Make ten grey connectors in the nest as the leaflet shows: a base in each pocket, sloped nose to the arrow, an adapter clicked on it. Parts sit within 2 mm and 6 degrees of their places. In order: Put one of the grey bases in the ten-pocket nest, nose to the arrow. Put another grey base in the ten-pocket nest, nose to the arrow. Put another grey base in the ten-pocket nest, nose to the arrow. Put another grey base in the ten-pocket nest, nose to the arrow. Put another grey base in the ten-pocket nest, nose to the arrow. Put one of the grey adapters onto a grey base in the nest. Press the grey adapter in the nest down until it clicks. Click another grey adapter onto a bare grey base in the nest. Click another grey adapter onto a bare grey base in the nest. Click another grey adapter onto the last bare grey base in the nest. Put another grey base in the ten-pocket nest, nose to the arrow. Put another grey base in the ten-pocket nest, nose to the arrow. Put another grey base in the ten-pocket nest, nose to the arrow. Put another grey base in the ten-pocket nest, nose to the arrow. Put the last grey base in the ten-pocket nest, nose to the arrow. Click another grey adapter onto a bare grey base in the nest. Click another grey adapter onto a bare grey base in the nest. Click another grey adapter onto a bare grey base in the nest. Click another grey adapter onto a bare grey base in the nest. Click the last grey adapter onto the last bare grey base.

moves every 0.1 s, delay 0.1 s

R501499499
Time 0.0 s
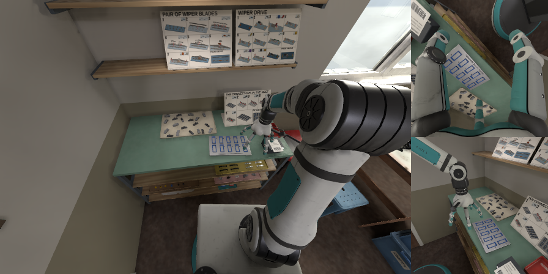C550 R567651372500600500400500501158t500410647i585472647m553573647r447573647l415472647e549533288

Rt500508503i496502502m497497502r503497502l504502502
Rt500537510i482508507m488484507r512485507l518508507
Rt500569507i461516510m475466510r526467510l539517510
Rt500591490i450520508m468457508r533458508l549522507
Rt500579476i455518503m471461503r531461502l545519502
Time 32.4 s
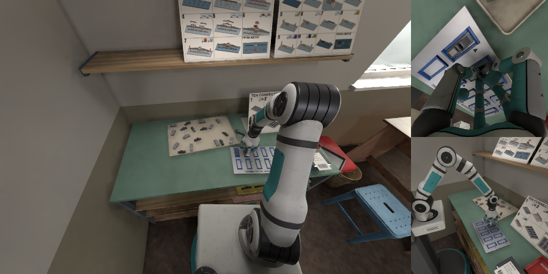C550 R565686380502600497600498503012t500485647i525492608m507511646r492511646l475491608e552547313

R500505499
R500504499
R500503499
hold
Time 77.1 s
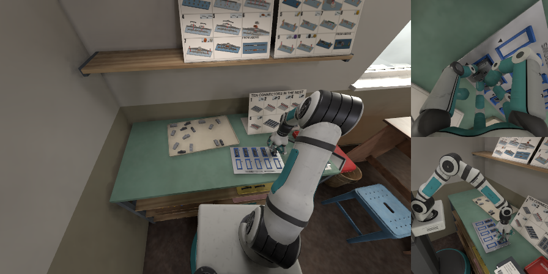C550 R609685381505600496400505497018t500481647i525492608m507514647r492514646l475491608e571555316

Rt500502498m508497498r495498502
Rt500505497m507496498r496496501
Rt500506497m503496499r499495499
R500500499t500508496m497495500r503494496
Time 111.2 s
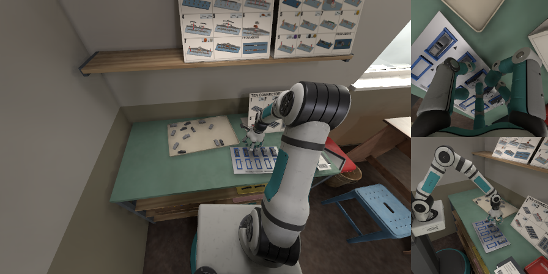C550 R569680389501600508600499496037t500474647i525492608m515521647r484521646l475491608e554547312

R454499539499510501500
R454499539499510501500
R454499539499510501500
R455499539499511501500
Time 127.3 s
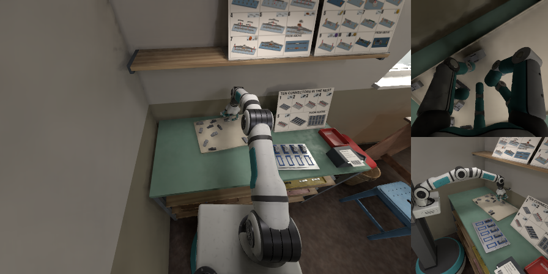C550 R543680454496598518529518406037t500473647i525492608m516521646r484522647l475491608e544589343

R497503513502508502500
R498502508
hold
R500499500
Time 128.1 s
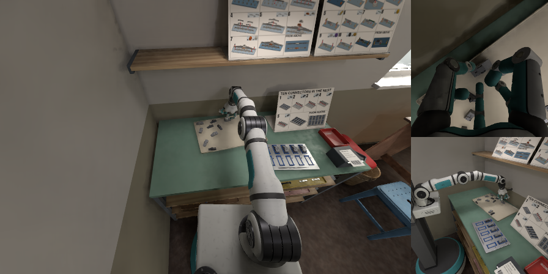C550 R541682459496598521519521404037t500473647i525492608m516521646r484522647l475491608e543600346

R502515498
R502518498
R501514499500500500500
R500510499
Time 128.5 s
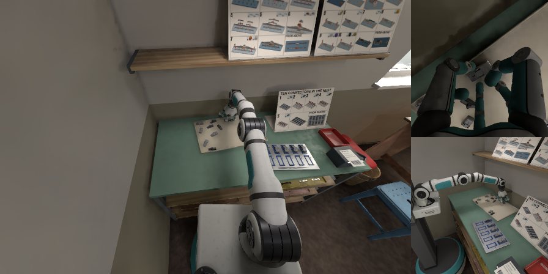C550 R542689459496598520519521404037t500473647i525492608m516521646r484522647l475491608e544603347

R500506499
R501502498
hold
hold
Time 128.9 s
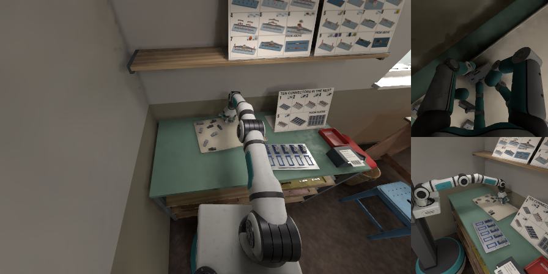C550 R542691459496598520519521404037t500473647i525492608m516521646r485521647l475491608e543606347

R501500499r499501500
Rr499502500
Rm500501501
Rt500509500m499499501r501500501
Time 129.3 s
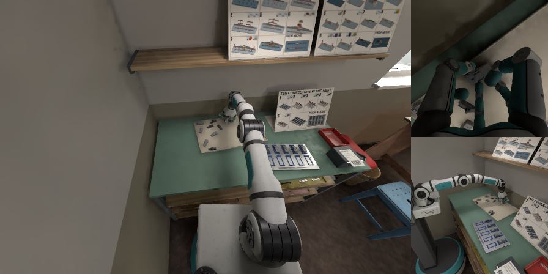C550 R542691459496598520519521404037t500473647i525492608m515521646r484521646l475491608e543606347

Rm495493500r506494501
Rt500507500
hold
Rm497497500r502498500
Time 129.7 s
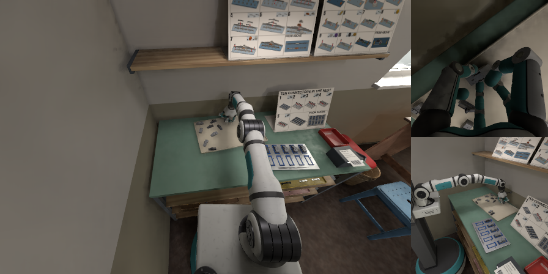C550 R542691459496598520519521404024t500480647i525492608m512517647r489517647l475491608e543606347

Rt500503499m498497500r500499500
Rt500505498m498496500r499500500
Rt500506497
Rt500507497m500496500r499500500
Rt500507496r499499500
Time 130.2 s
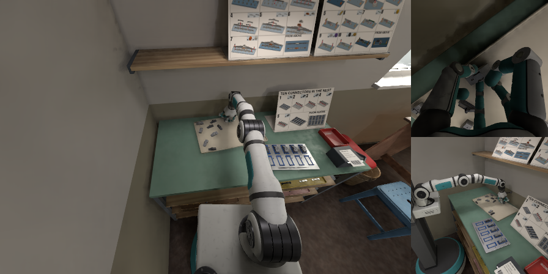C550 R542691459496598520519521404023t500481647i525492608m510515648r489516647l475491608e543606347

hold
hold
R501491499
R502481497
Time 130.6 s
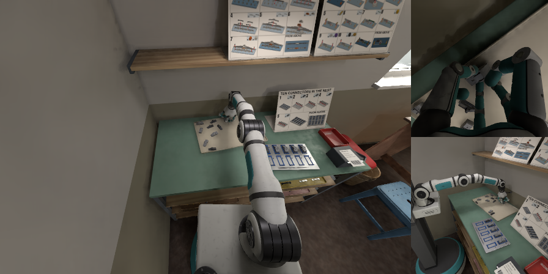C550 R542691459496598520519521404022t500482646i525492608m510516649r488517648l475491608e543606347

R507474491500496500500t500499501
R513475483499491499500t500497502
R522482473498485499500t500497503
R530489464498481499500r501498500
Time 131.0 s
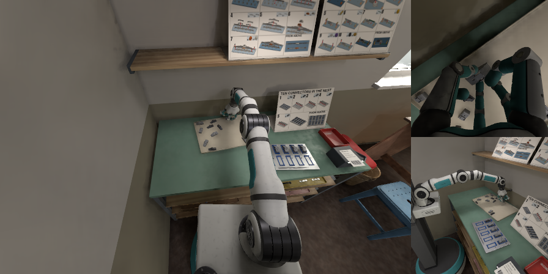C550 R544682456496598519526520405024t500481647i525492608m512515649r488517648l475491608e545594345

R536494457498476499500t500502500m498496499r501498500
R538497453498471499500t500506497m497496499
R539499452498469500500
R540499452498468500500
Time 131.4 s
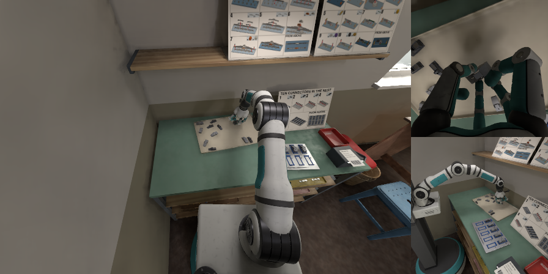C550 R558680439491599515557517420023t500479649i525492608m511513649r488516648l475491608e552576337

R540499452498468500500t500503497
R540499453499469501500t500503497
R539499453499469502500t500504496
R539499453499469502500t500506496
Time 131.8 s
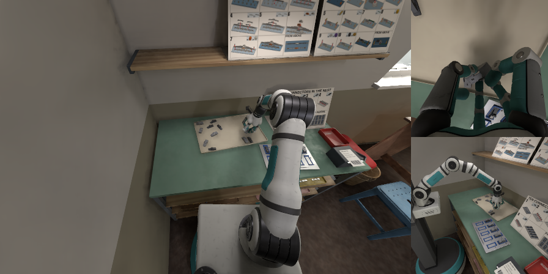C550 R575680419486599508587517454022t500480647i525492608m511514650r488516648l475491608e561565329

R537499455500473502500t500507497
R534500458500478502500t500507499
R530500463500483502500
R525501468500488501500
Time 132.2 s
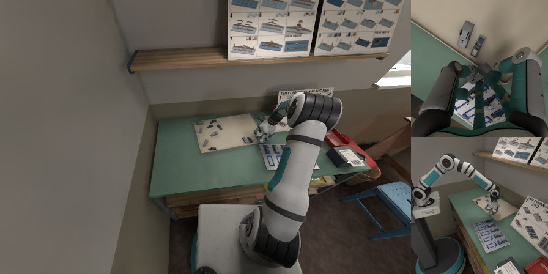C550 R590680399481598502598519491022t500482646i525492608m511515650r488517649l475491608e569560322

R520502475500493500500
R516503480
R511503486
R507501490
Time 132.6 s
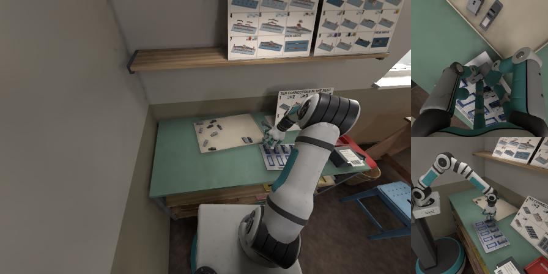C550 R600681388479598500598521503022t500483647i525492608m511515650r488517649l475491608e574558317

R503500495
R501499498
hold
hold
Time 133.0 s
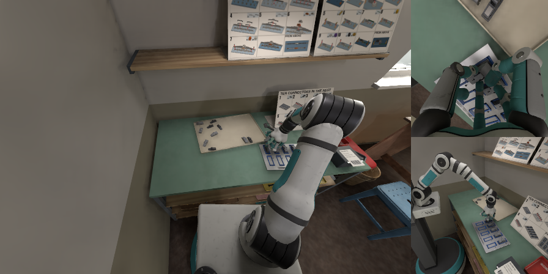C550 R602682386480598500598520503022t500483647i525492608m511515650r488517649l475491608e575557316

R498499500499501495500
R497500500498502490500
R497500500497502488500
R497500500497502489500
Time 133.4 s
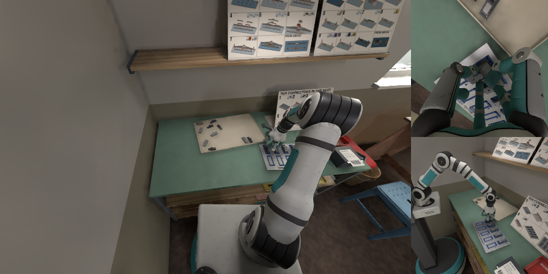C550 R601682386489599498599511500022t500483647i525492608m511515650r488517649l475491608e572556316

R498499500498501490500
R498499499499501492500
R499499499499501495500
R499500499499500497500
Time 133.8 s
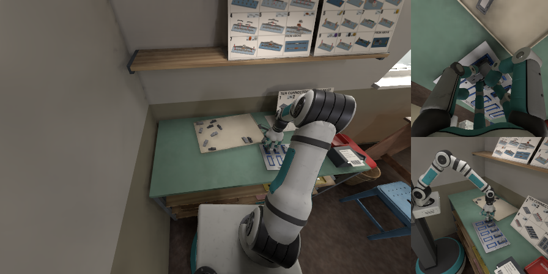C550 R601682386502600495600498498022t500483647i525492608m511515650r488517649l475491608e568555317

R500503499500500498500
R500505499
R500505499
R500504499
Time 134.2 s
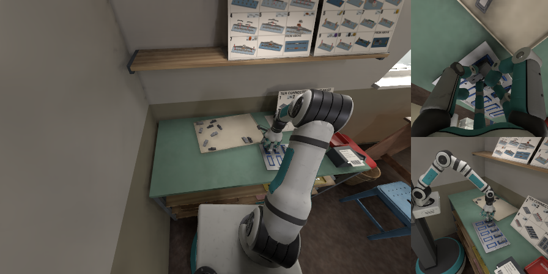C550 R601684386504600495600496498022t500483647i525492608m511515650r488517649l475491608e568555318

R500502499
hold
hold
R500503500
R500507500
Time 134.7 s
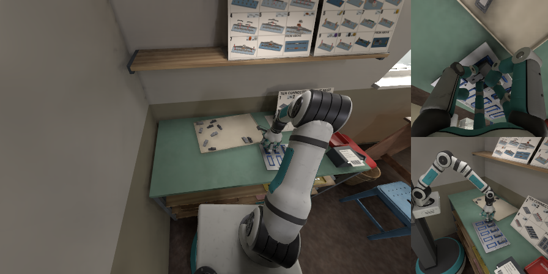C550 R601685386504600495600496498022t500483647i525492608m511515650r488517649l475491608e568556318

R500509499
R500508499
R500505499
R500504498
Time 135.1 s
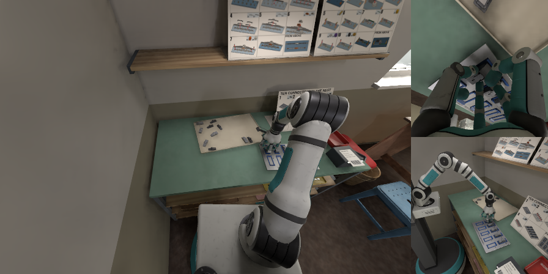C550 R601688386504600495600496498022t500483647i525492608m510515650r488517649l475491608e568558320

R500502498
R500499499
Rt500498500
Rt500497500
hold
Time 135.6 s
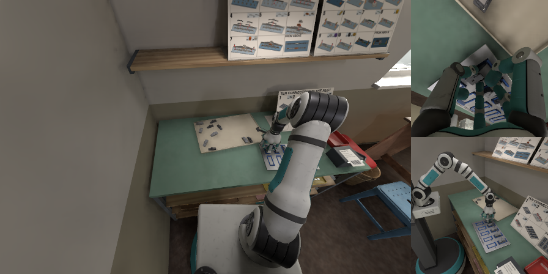C550 R601688386504600495600496498022t500483647i525492608m510515650r488517649l475491608e568558320

Rt500499499
Rt500502498
Rt500495499m503504500r498502500
Rt500492499m505508501r497504500
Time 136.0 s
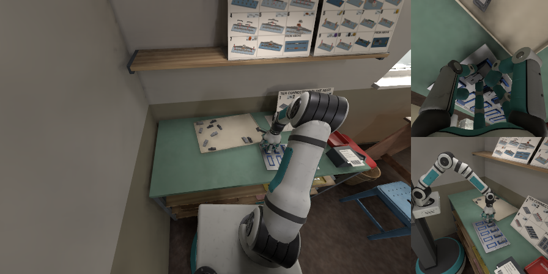C550 R601689386504600495600496498022t500479646i525492608m510513649r488516648l475491608e568558320

Rt500490500m505507500r496505500
Rt500497501r499502500
R500499499t500502501m500500499
Rt500505501r501499499
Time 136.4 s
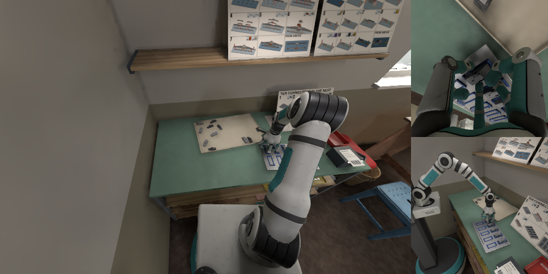C550 R601689386504600495600496498037t500471646i525492608m514520649r485520648l475491608e568558320

Rm499499498
Rt500502500m500500498r500500499
hold
hold
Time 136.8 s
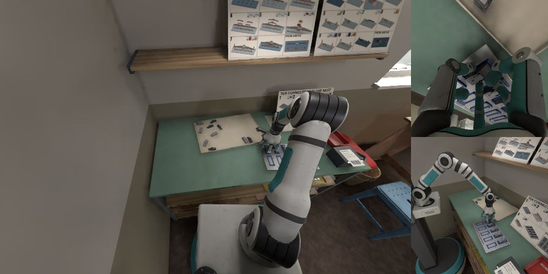C550 R601689386504600495600496498032t500475647i525492608m514519647r486519647l475491608e568558320

R500489499
R499479500500499501500
R492477507500497503500
R484483516499494505500
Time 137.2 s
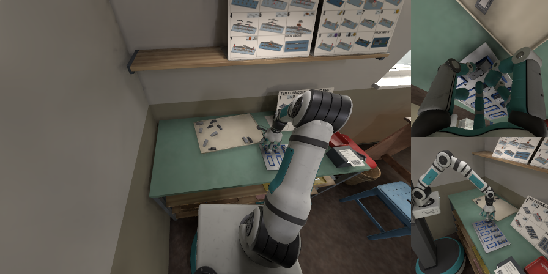C550 R601684386503600495600496499032t500475647i525492608m514520647r486519647l475491608e568556318

R474491526499490508500
R468497533500487510500
R469500532501485511500
R472501528501485511500
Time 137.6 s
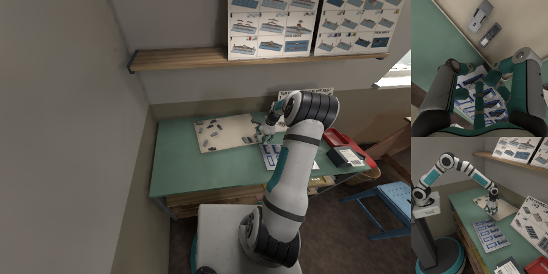C550 R589680398492599494598509515033t500475647i525492608m514520647r486519647l475491608e566559322

R478503522502488510500
R482504518502492507500
R488503512501496504500
R492503507
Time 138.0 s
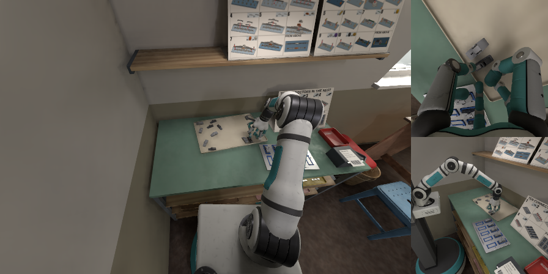C550 R580681407482598493593520530033t500475647i525492608m514520647r486519647l475491608e565566328

hold
R499500500
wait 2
Rt500504500m498497500r502497500
hold
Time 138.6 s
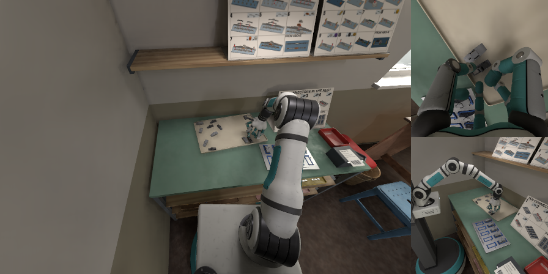C550 R578682409480598493593521531033t500475647i525492608m514520647r486519647l475491608e564568330

hold
hold
hold
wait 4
R500507500
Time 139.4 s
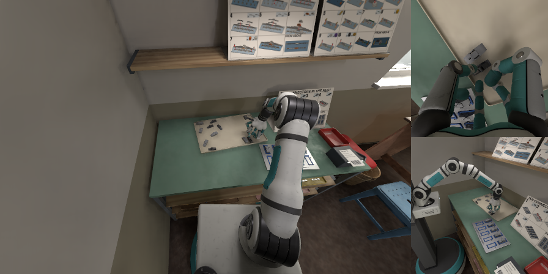C550 R578682409480598493593521531025t500479647i525492608m512517647r488517647l475491608e564568330

R500515500
R500518499
R500515499
R500510499
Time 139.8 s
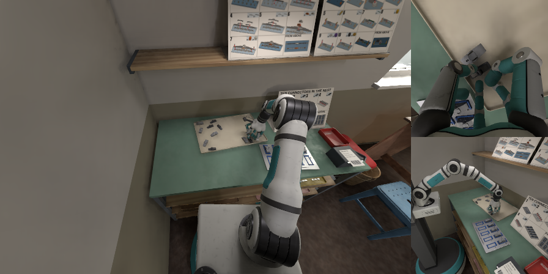C550 R578688409480598493593521531025t500479647i525492608m512517647r488517647l475491608e565571332

R500506499
hold
hold
hold
